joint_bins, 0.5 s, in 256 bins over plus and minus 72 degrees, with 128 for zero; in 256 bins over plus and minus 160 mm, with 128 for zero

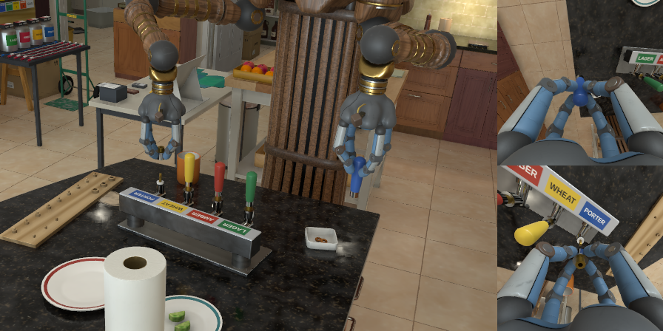R joints 33 98 -103 83 -80 78 -25, 783 -170 227, 0 0 -100, -28 -96 0, 25, tips 0 -22 178, 22 0 178, 0 23 178, -22 0 178. L joints 39 95 -83 55 90 -99 151, 864 418 360, 0 0 -100, 71 -71 0, 22, tips 0 21 178, 20 1 178, 0 -21 178, -22 0 178. Torso joints 481. Base. Camera 2074 653 860, -85 -36 -40, -42 90 8

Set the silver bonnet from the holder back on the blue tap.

128 127 127 128 127 127 129 13 128 128 128 128 128 128 128 128 128 128 128 128 128 128 128 128 128 128 128 10 128 128 128 128 128 128 127 128 129 128 128 128 128 128 128 128
